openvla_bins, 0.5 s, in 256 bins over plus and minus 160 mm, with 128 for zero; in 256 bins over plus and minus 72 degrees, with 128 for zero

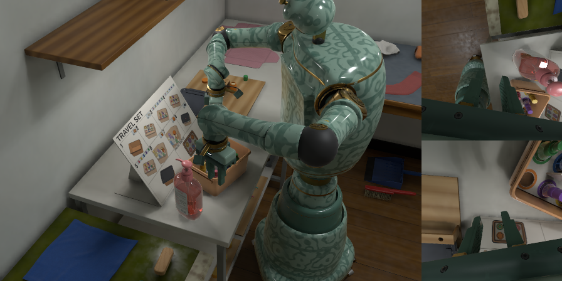R 22 -79 1648, 1 78 62, -7 62 -78, 32. L 16 107 1238, 3 78 63, -72 -42 55, 28. Base. Camera 1898, -2 -78 -63

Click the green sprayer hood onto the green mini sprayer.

139 80 204 128 121 123 74 128 128 128 128 128 128 66 128 128 128
